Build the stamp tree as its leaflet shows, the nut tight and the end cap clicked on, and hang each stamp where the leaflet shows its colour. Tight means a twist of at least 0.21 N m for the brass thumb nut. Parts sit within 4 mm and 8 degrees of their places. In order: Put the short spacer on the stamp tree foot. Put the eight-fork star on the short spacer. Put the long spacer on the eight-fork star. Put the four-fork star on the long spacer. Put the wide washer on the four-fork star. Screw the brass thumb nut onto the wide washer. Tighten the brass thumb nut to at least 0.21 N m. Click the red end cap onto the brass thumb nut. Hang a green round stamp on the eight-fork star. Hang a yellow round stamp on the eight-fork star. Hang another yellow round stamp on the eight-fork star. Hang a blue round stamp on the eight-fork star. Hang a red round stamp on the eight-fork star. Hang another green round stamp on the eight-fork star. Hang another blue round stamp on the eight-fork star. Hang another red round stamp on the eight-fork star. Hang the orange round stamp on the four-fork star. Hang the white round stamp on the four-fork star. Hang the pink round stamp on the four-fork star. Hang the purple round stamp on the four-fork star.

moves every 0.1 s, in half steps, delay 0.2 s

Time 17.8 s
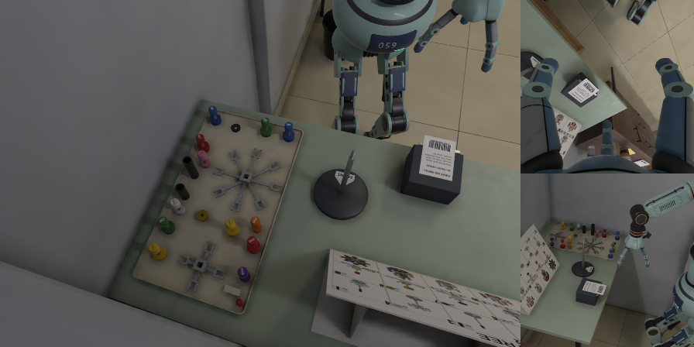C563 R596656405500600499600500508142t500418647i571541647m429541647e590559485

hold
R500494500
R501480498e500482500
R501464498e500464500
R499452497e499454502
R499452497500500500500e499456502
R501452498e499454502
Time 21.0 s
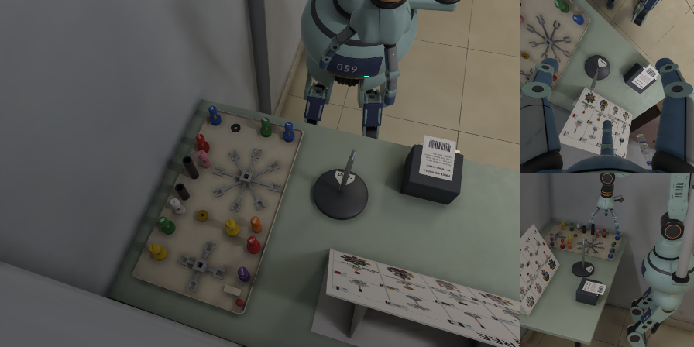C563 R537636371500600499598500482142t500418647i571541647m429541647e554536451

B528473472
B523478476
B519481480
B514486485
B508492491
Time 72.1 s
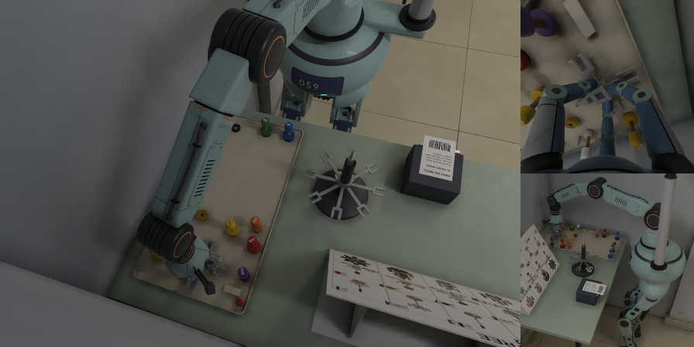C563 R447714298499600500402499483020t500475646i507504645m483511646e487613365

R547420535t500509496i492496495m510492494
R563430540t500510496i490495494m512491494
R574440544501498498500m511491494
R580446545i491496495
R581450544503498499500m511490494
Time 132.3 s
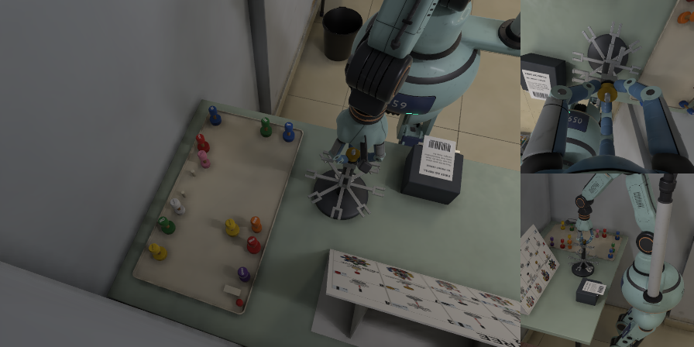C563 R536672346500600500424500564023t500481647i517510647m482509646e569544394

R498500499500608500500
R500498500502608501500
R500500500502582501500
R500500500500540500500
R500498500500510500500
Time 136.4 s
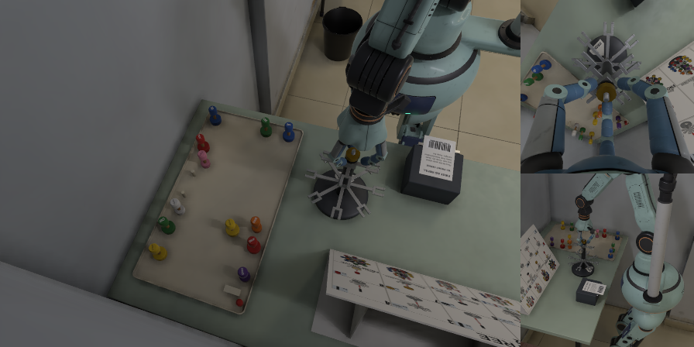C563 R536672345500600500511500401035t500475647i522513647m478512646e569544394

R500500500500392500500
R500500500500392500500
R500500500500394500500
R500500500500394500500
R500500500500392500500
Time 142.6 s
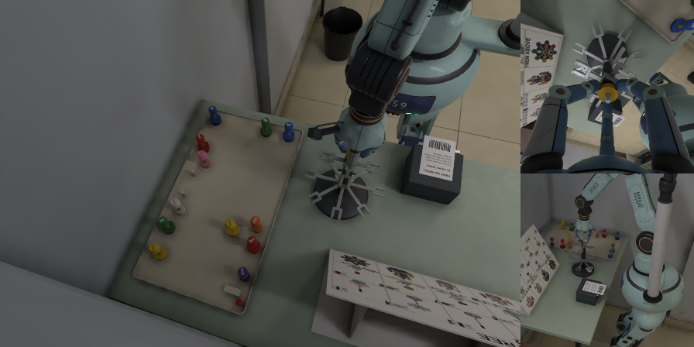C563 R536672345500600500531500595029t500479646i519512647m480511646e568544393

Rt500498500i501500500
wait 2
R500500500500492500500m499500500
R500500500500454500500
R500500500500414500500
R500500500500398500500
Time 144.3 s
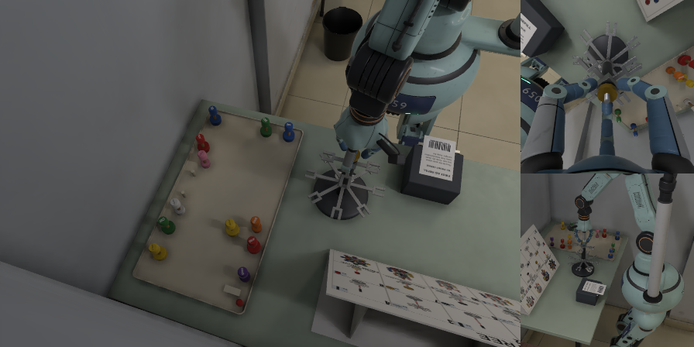C563 R536672345500600500401500483034t500475646i522513647m478512647e568544393

R500500500500394500500
R500500500500394500500
R500500500500394500500
R500500500501392498500
R500500500501394498500
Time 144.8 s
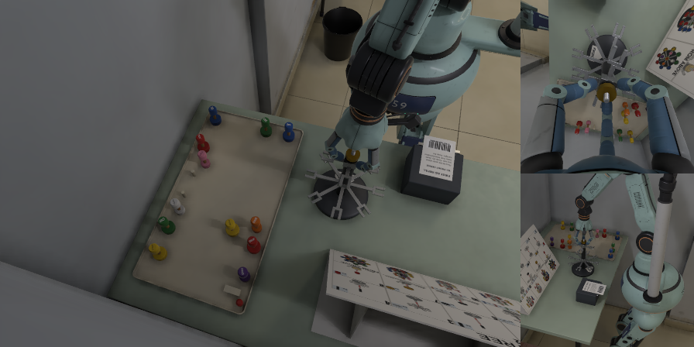C563 R536672345500600500462500407034t500475646i522513647m478512647e569544394

R500500500500392500500
R500500500498394499500
R500500500498396499500
R500500500500394500500
R500500500500392500500
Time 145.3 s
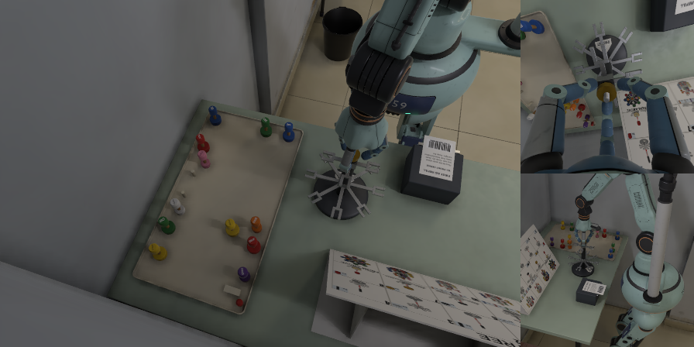C563 R536672345500600500558499418034t500475646i522513647m478512647e568544394

R500500500500394500500
R500500500500392500500
R500500500500392500500
R500500500500394500500
R500500500498402499500
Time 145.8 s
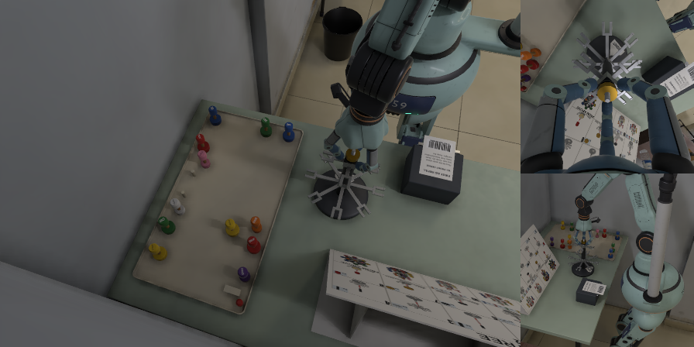C563 R536672345500600500600500506034t500475646i522513647m478512647e569544393

R500500500498438499500
R500500500500478500500
hold
R500500500500500500500t500504500i496497500m504498500
hold
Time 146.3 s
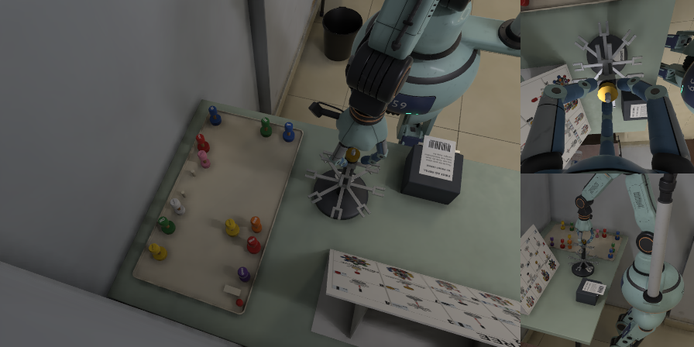C563 R536672345500600500580500560034t500475646i522513647m478512647e569544393

Rt500504501i496497500m504498500
Rt500504501i500500499m505498500
Rt500504500m505498500
Rt500502499i497498499m502499499
Rt500504498i491495497m505496497
Rt500507496i488493495m508494495
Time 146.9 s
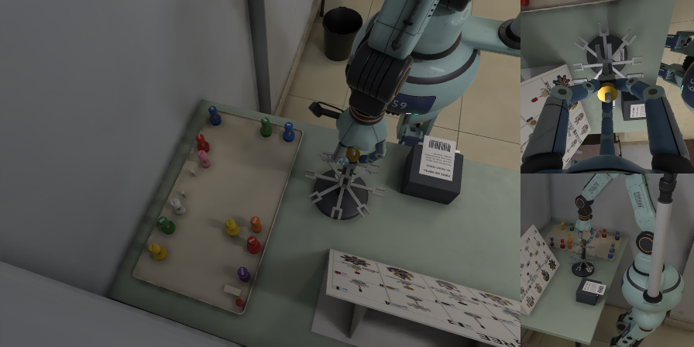C563 R536672345500600500580500560026t500480647i520512647m483511647e569544394

Rt500507497i489494496
Ri491494496
hold
Ri491494496m508495496
R500500500500508500500t500507497i490494496m509495496
R500500500500544500500
R500500500500584500500
R500500500500604500500t500508497i489494495m509494495
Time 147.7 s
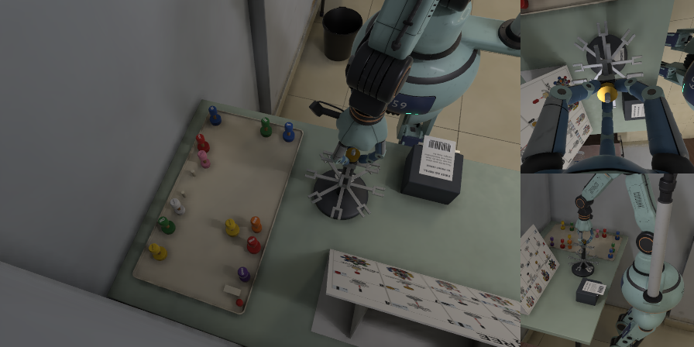C563 R536672345500600500584500554024t500480646i518510647m483510646e568544393

R500500500502608501500t500509496i487493494m510493494
R500500500502606501500t500510496m511492494
R500500500500606500500
R500498500500606500500
R500498500500606500500
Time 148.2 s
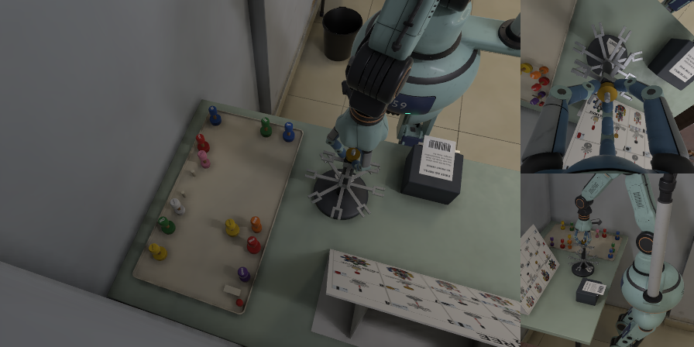C563 R536672345500600500592500461024t500480646i518510646m484510646e568544393

R500500500500606500500
R500500500500606500500
R503498499502608501500
R503498499502608501500
R501500498500608500500
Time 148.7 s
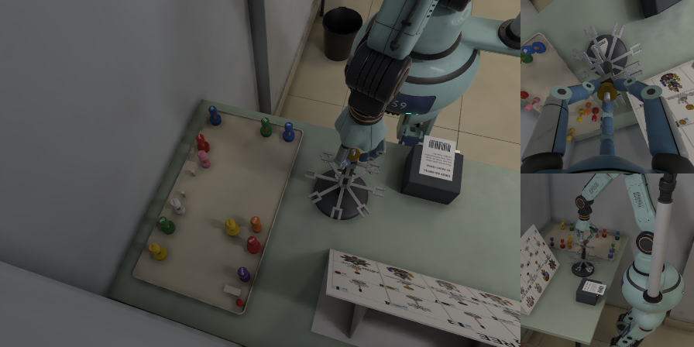C563 R535672345500600500516500401023t500480647i518509646m484510646e568544393

R500500500500608500500i487496494m510491494
R503498499500608500500
R503498499499606502500
R501498498501608503500m510489494
R501498498500608500500
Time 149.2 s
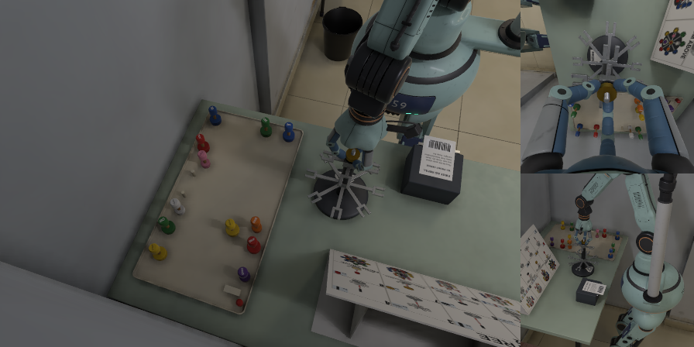C563 R536672345500600500425500434023t500480647i517509646m484511646e568544393

R501500498500610500500
R501498498500608500500i487497495m509487494
R501498498500608500500
R501500498500608500500i487498495m508485493
R498500499501608503500
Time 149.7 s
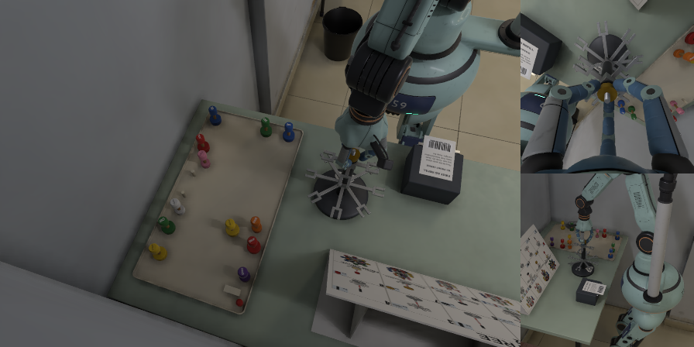C563 R536672346500600500404500528024t500480647i518508646m484512646e568544393

R500500500502608501500i485502495
R500500500500608500500
R500500500500610500500i484505495m508484493
R502498501502610501500
R502500501502602501500
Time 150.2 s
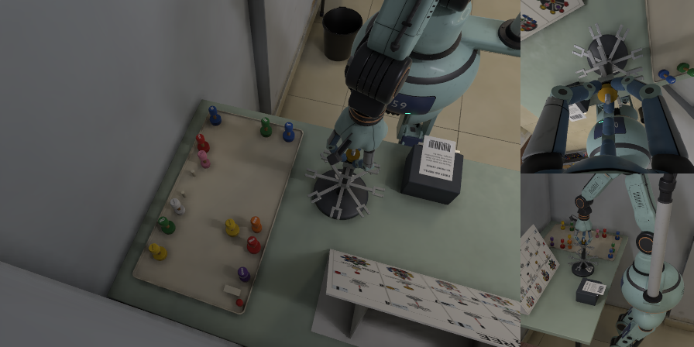C563 R535672345500600500473500596023t500482646i518504646m484513646e568544393

R502500501499564502500
hold
R502500501500506500500
hold
hold
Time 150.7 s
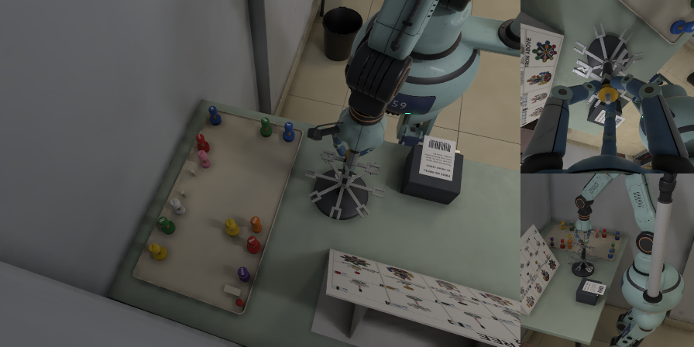C563 R535672345500600499530501595024t500482646i519503646m485515646e568544393

Rt500507497i489502497m508489496
Rt500502499i496501499m502495499
Rt500499500i501500500m499500500
Rt500497500i502502500m496501500
R502500501t500495500i503504500m494502500
Rt500491500i506508500m490501500
Rt500493500i504510500m493499500
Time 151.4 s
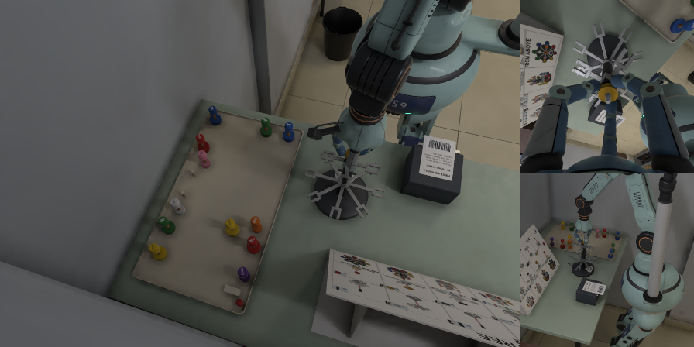C563 R536672345500600500531500595029t500479646i522503646m484517646e568544393

Rt500496500i502508500m496497500
Ri499504501
hold
R500500500500492500500i499501500m500499500
R500500500500454500500
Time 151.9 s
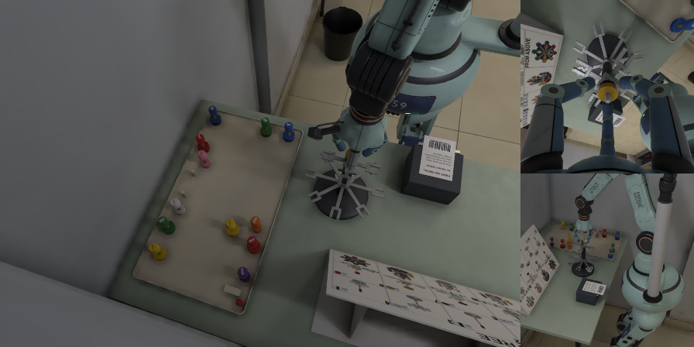C563 R536672345500600500531500595042t500471647i526513646m476515646e569544393

R500500500500414500500
R500500500500396500500
R500500500500396500500
R500500500500392500500
R500500500499394497500
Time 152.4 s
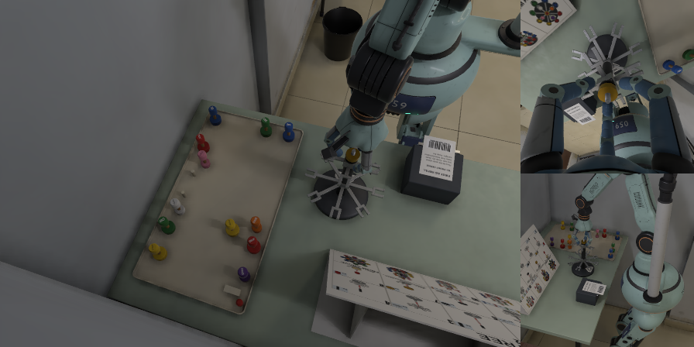C563 R536672345500600500469500595041t500471647i525514646m476515646e569544393

R500500500499392497500
R500500500500392500500
R500500500500392500500
R500500500500392500500
R500500500498394499500
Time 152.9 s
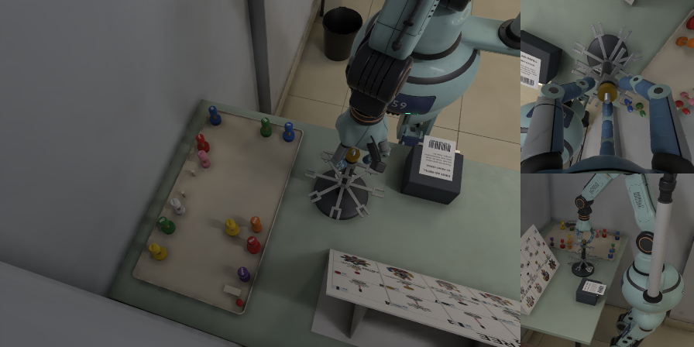C563 R536672345500600500403500523041t500471647i525514646m476515646e569544393

R500500500498402499500
R500500500500438500500
hold
hold
hold
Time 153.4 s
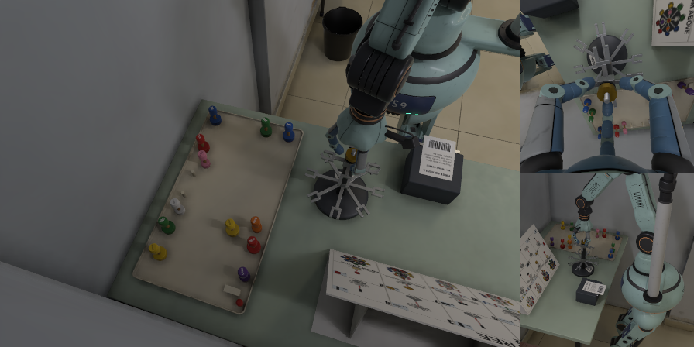C563 R536672345500600500415500448041t500471647i525514646m476515646e569544394

R497496501t500502499i498499499m502498499
R496494502t500507498i492495497m508495497
Rt500504500i497498500m503498500
Rt500503501i498499501m502499501
R500500500t500502501i499500502m501500502
Rt500504501i498499501m502499501
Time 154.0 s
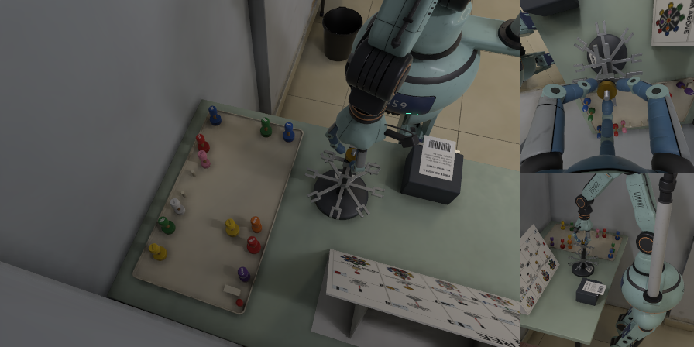C563 R535671346500600500414500448030t500476645i520511645m480511645e569544394

Rt500504500i497498500m504498500
Rt500499500i496498500m504497500
Rt500499499i496498500m504497500
Rt500507497i494496497m506496497
Rt500518493i482490489m518490489
Rt500525487i472484480m528484479
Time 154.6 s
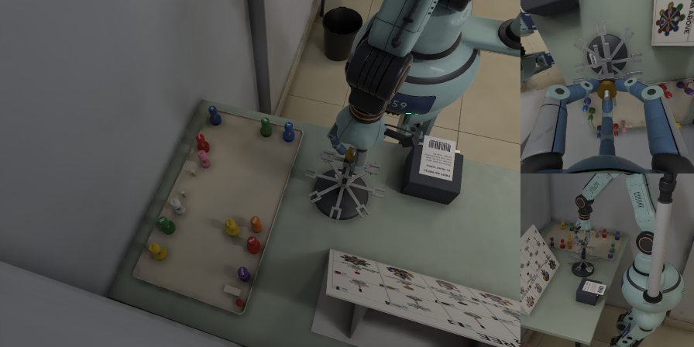C563 R535671346500600500414500448026t500477646i518510647m483510647e569544394

Rt500525486i471483478m529484478
Ri471483479m529484479
R500502500t500524487
R500506500
R498508499500510500500m529485480
R498512499500520500500
R500512500500526500500
R499510497502526501500
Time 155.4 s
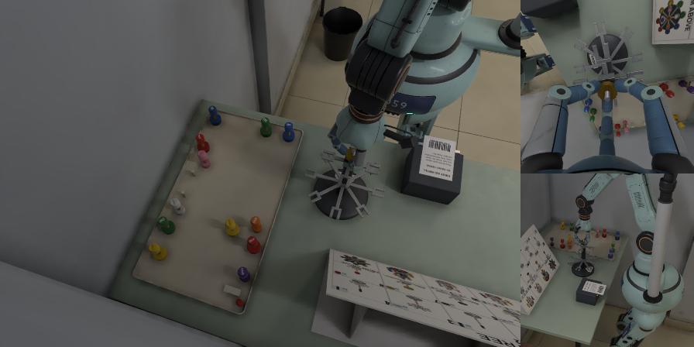C563 R535672346500600499412500452021t500481646i517509646m485509645e568544394

R499510497502526501500i469486480m526483481
R499510497500528500500
R499510497500528500500i467488480m523482482
R500510496500528500500
R500510496500528500500i465490479m521480483
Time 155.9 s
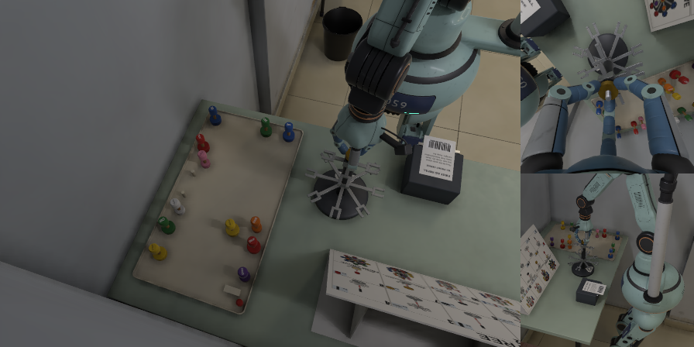C563 R535672346500600499403500474022t500481645i521507646m489512645e568544394

R498510496502526501500
R497508501503526499500i466492480m522477482
R499508502500526500500t501524487i467495481m522476482
R499508502500516500500
Rt501524487i466498482m520474482
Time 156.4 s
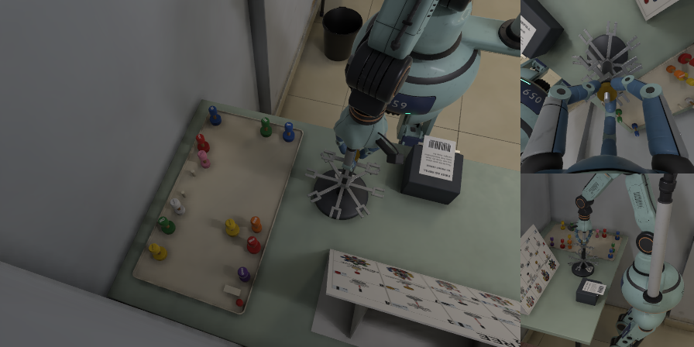C563 R535672346500600500400500498021t500481646i518503644m488514645e568544393

Ri465499481m520473481
Rt501524486i465500481m519472481
Rt501519491i472497486m518480486
R498500503t500507498i491499497m506493497
R498494503t500499500i501500500m499500500
R499494502t500497500i502502500m497501500
R499496502500502500500t500496499i503503500m496502500
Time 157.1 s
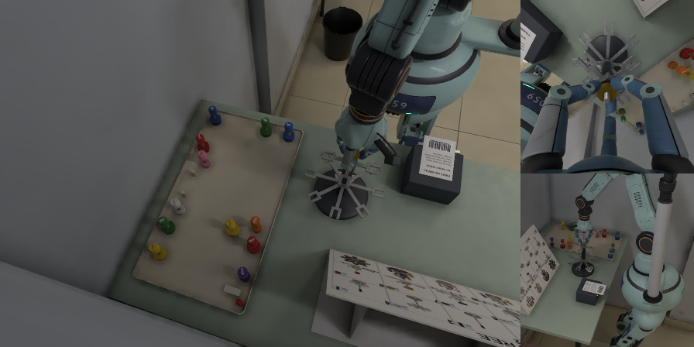C563 R535672346500600500400500502022t500480646i519503645m488514645e569544394

Rt500493500i504507501m490502501
Ri505508501m491500501
Ri502508501m493499501
Rm496499501
hold
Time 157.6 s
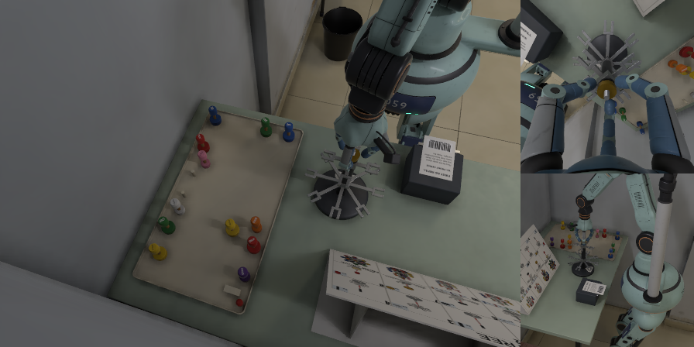C563 R535671346500600500400500503037t500472646i525509646m479516646e569544394

Rm499499500
Rm500499500
Rt500504499i496498499m505496498
R503502499t500504500i497499500m504497500
Rt500504500i497499500m504498500
Rt500503501i497499501m503499501
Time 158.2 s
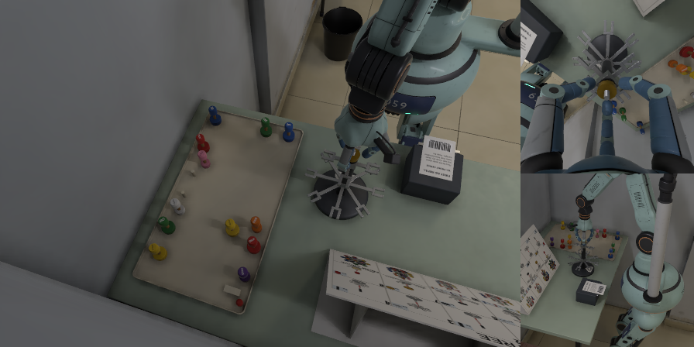C563 R535671346500600500400500503037t500473646i523513646m478513646e569544394

Rt500504500m504498500
Rt500505500i497498500m504498500
Rt500505500i496497500m504497500
Rt500505500i496497500m499500500
Rt500504498i495497498m506497497
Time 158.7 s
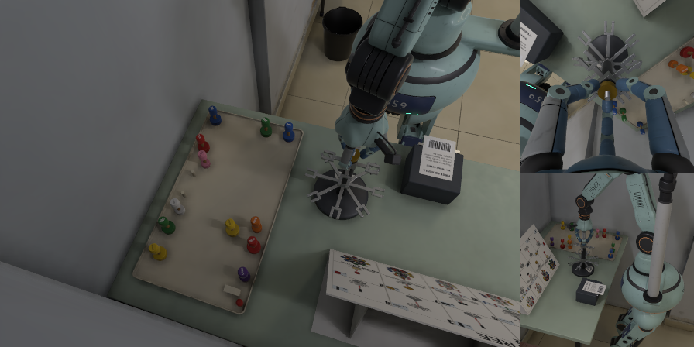C563 R536671346500600500400500503027t500479647i520512646m482510647e569544394

Rt500513493i483490491m518489490
Rt500518490i478487486m524486485
Rm522486486
R500502500m521487487
R500506500500502500500
R500510500500510500500
R500512500500520500500t500519490i477486485m523485484
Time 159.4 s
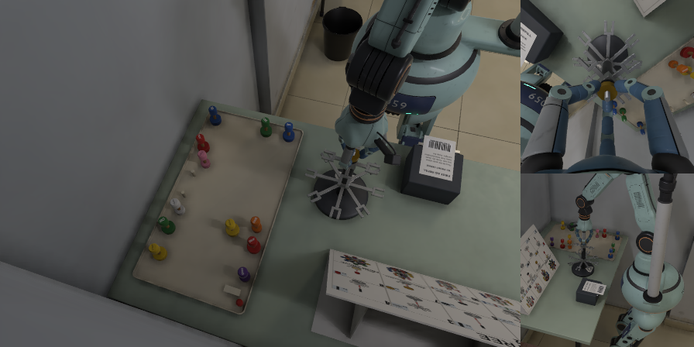C563 R536672346500600500400500503022t500481646i517511646m484510646e569544394

R500512500500526500500t500522488i475485483m525483482
R500510500500526500500t500524487i471484481m527481480
R500510500500526500500m525480481
R501510498502526501500i470486480m524478481
R501510498502526501500i469488481m522477482
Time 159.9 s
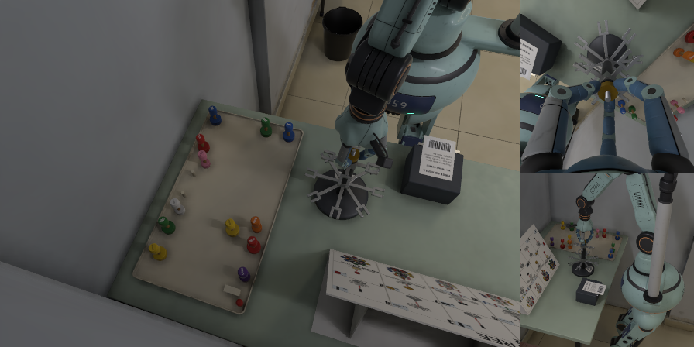C563 R536672346500600499402500522022t500481646i519508645m488512645e569544394

R499510497500526500500
R499510497500528500500i467490481m521475482
R499510497501528498500
R499508497501528498500i465492480m520475482
R497508498500526500500m523481483
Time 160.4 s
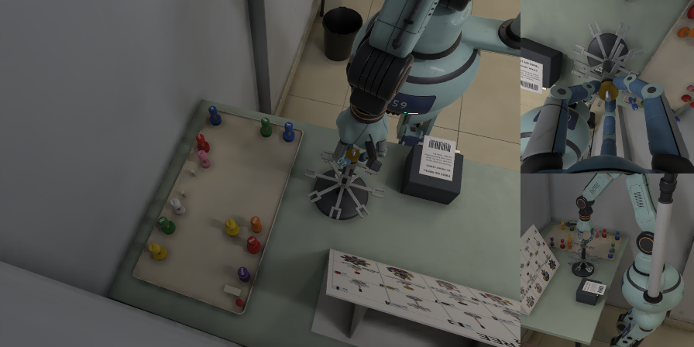C563 R536672346500600500410500544021t500482645i521506645m487509645e569544394

R497508498500518500500
Ri464493480m523482483
hold
R497508498502502501500
Rt501523487i463494479
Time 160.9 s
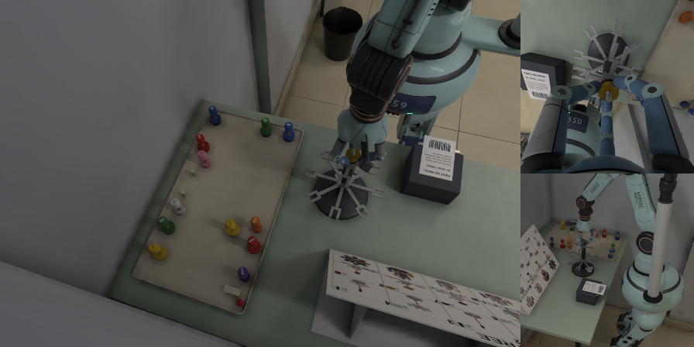C563 R536673346500600499417501556021t500482645i521506645m486507645e569544394

hold
R497506498t501518491i471492485m518486488
R496500500t500506498i490498497m507495497
R496494500t500499500i501499500m500501500
R497494498t500497500i503501500m498502500
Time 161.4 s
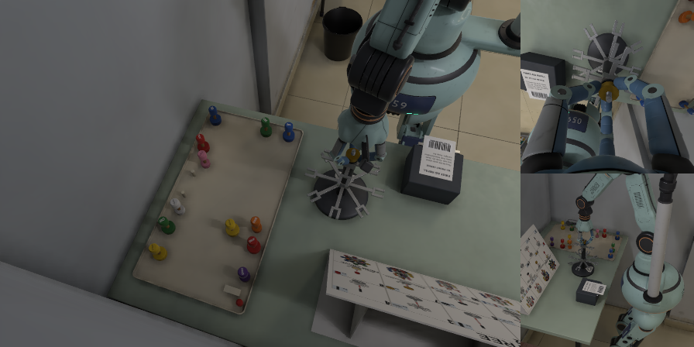C563 R536672346500600500417500556021t500482645i521507646m486507645e569544394

Rt500496499i504502499m496502499
R498498499t500493500i505506500m491506500
Rt500493500i501505501m490506501
Rt500495501i499505501m494504501
Rt500499501
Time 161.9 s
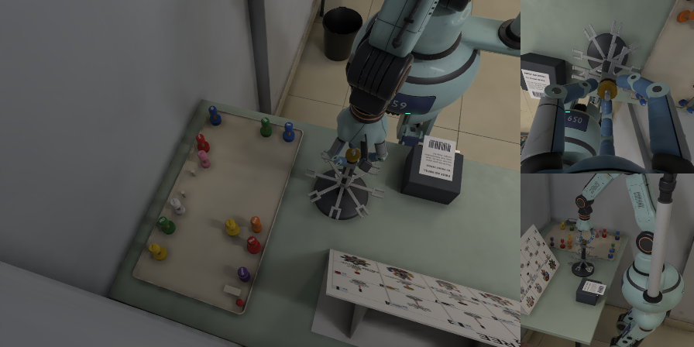C563 R536671346500600500418500557036t500474646i526510646m479511645e569544394

hold
hold
R500484500
R499464495500498500500t500506499i496498500m504498500
R491448476498490499500m508496500
R484446453498482499500t500506499i496498500m504498500
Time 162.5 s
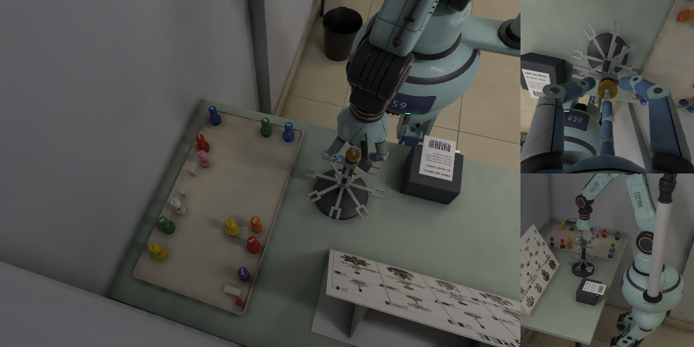C563 R536670346500600500418500557041t500472647i525514646m475514646e569544395

R481470435500472500500t500504500i496498500m504498500
R484504425500464500500i496498500m503499500
R491534422498462499500t500502499i496498498m504498498
R498554425497462501500t500508497i489493495m512493495
R505560429497464501500t500502499i496498499m503498499
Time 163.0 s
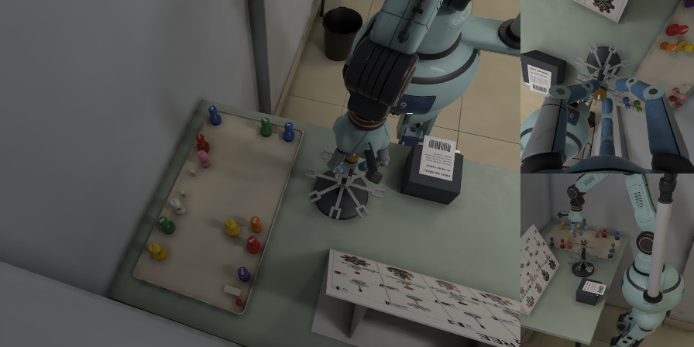C563 R532661333500600500408500539027t500479646i519511647m481511646e568545392

R511558430496466500500t500506498i493496497m507496497
R510542448496474500500t500496502i505503503m494503503
R507526465497482501500
R505512484
hold
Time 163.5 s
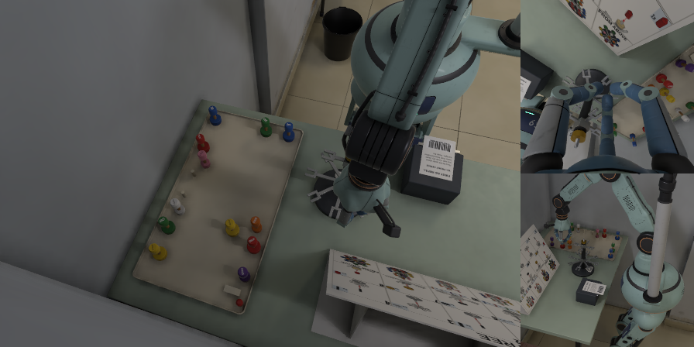C563 R533675314501600498400501508011t500485644i512507644m489506643e563556375

hold
hold
hold
B500497500
B500493500
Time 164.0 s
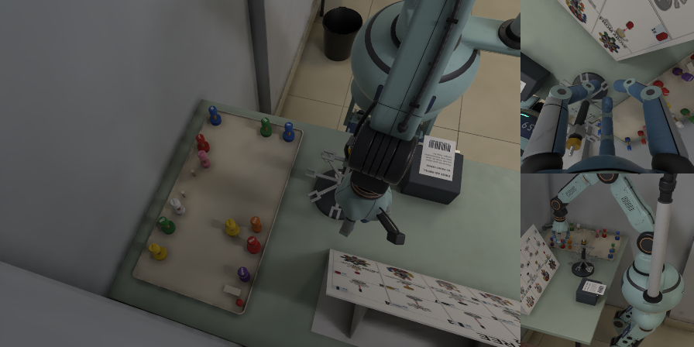C563 R534677312501600498400501505023t500480646i517510646m483510646e563557373

B500488500
B500483500
B501479500
B501476500
B501472501
